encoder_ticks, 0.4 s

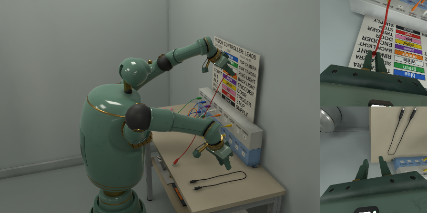R joints 32 132 -29 127 135 -47 10, 409 -429 1017, 41 10 -91, -24 97 0, 31. L joints 135 -5 -79 55 110 -112 95, 626 -42 1263, 70 -1 -72, -1 100 -2, 11. Torso joints 238. Base. Camera -136 -1414 1766, 25 88 -40, 96 -28 -3
2411,3547,1724,3494,3581,1512,2163,31,3579,1997,1149,2669,3302,769,3133,11,238,0,0,2048

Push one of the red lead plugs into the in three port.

2412,3547,1723,3494,3582,1511,2162,31,3597,1969,1165,2586,3296,768,3078,0,238,0,0,2048
